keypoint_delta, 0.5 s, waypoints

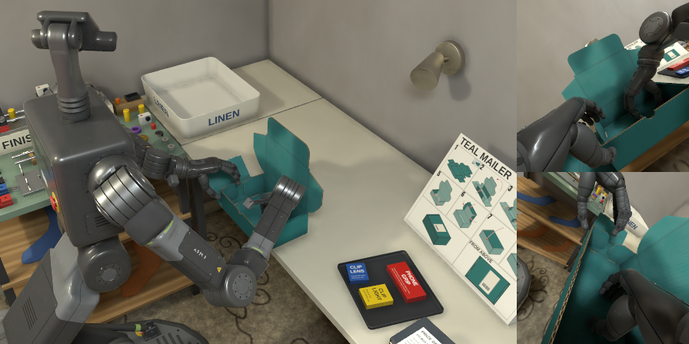R 11 1127 1249, 0 100 1, -29 -1 96, 43, tips 16 17 123, 21 74 125, 4 76 125, -12 77 121, -27 79 109. L -117 1058 1328, 53 85 0, -79 49 -36, 56, tips 15 -14 125, 21 -84 126, 4 -85 125, -12 -85 121, -27 -84 111. Base. Camera 1894, -1 60 80, 100 2 0

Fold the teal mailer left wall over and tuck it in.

R499514497498501507500500498t499505500i500501500r500500500l500501500 L551503475434511538453531543t500505500i500500500m500500500r500501500l499497499 B500500500
